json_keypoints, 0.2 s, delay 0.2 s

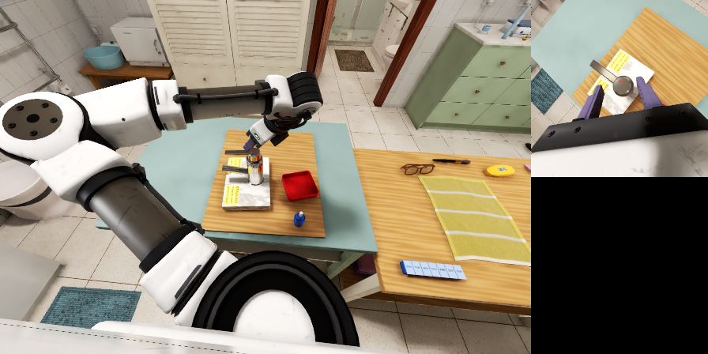R 663 72 235, 33 46 -83, 81 -59 0, 58. Camera 244 7 618, 61 6 -79, 9 -100 0
{"arm": {"points": [623.7, 17.8, 334.8, 631.5, 95.2, 235.6, 694.2, 49.7, 235.3]}}

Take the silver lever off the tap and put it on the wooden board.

{"arm": {"points": [628.5, 20.7, 295.3, 635.3, 98.2, 196.1, 698.6, 53.4, 195.7]}}
